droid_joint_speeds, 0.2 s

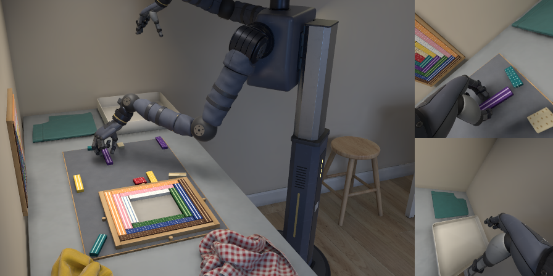R joints 95 12 -71 80 -123 95 -119, 622 4 430, 0 0 -100, 100 0 0, 96, tips 15 -12 123, 21 106 124, 4 106 125, -13 107 122, -28 104 102. L joints 19 13 0 83 -15 -77 48, 578 384 35, 0 0 -100, -65 -76 0, 27, tips 15 -26 124, 24 -68 125, 7 -68 125, -10 -40 66, -22 -39 60. Torso joints 782. Base. Camera -516 1609 804, 43 -81 -40, -88 -47 1

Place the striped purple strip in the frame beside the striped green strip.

[0.00, 0.00, 0.00, 0.00, 0.00, 0.00, 0.00, 0.00, 0.000, 0.000, 0.000, 0.000, 0.000, 0.000, 0.000, 0.000, 0.000, 0.000, 0.000, 0.000, 0.000, 0.000, 0.000, 0.00, -0.01, 0.00, -0.12, -0.02, 0.12, 0.04, 0.71, 0.000, 0.000, 0.000, 0.000, 0.000, 0.000, 0.000, 0.000, 0.000, 0.000, 0.000, 0.000, 0.000, 0.000, 0.000, 0.000, 0.000, 0.000, 0.00]
